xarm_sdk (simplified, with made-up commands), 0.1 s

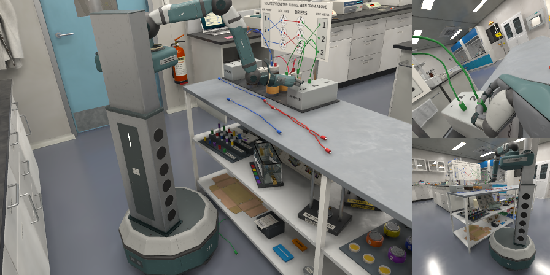R 480 -552 920, 89 -27 -37, -28 -96 3, 1, tips 19 35 106, 18 57 108, 6 45 63. Base. Camera -1040 -1136 1437, 71 55 -44, 58 -81 -8
arm.set_servo_cartesian([480.4, -551.6, 919.9, 174.8, -68.5, -11.4])
arm.set_gripper_position(9)
arm.move_thumb(19.0, 35.2, 105.6)
arm.move_index(18.4, 57.2, 107.7)
arm.move_middle(6.2, 45.1, 63.2)
base.move(0.0, 0.0, 0.0)

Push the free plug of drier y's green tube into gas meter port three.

arm.set_servo_cartesian([480.2, -551.1, 914.5, 174.6, -68.3, -11.4])
arm.set_gripper_position(5)
arm.move_thumb(20.6, 49.3, 98.5)
arm.move_index(21.6, 41.5, 97.7)
arm.move_middle(6.2, 44.6, 63.5)
